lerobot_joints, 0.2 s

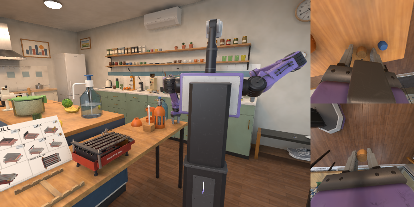R joints 146 51 28 101 94 87 -81, 499 -341 304, 0 0 -100, 99 -14 0, 30. L joints 98 18 16 61 -17 -48 66, 589 312 19, 0 0 -100, 72 -69 0, 53. Torso joints 836. Base. Camera -980 1 540, 93 31 -20, 32 -95 -1
{"right_j1.pos": 145.9, "right_j2.pos": 51.5, "right_j3.pos": 27.7, "right_j4.pos": 100.8, "right_j5.pos": 94.1, "right_j6.pos": 87.4, "right_j7.pos": -81.0, "right_grip.pos": 32, "left_j1.pos": 98.2, "left_j2.pos": 17.9, "left_j3.pos": 16.1, "left_j4.pos": 60.9, "left_j5.pos": -16.5, "left_j6.pos": -47.6, "left_j7.pos": 65.8, "left_grip.pos": 57, "t1.pos": 835.7, "forward.pos": 0.0, "left.pos": 0.0, "turn_left.pos": 0.0}

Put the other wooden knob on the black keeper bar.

{"right_j1.pos": 146.0, "right_j2.pos": 51.5, "right_j3.pos": 27.7, "right_j4.pos": 100.8, "right_j5.pos": 94.1, "right_j6.pos": 87.4, "right_j7.pos": -81.0, "right_grip.pos": 21, "left_j1.pos": 98.1, "left_j2.pos": 17.9, "left_j3.pos": 16.1, "left_j4.pos": 60.9, "left_j5.pos": -16.5, "left_j6.pos": -47.7, "left_j7.pos": 65.8, "left_grip.pos": 14, "t1.pos": 835.7, "forward.pos": -0.2, "left.pos": 0.0, "turn_left.pos": 0.0}
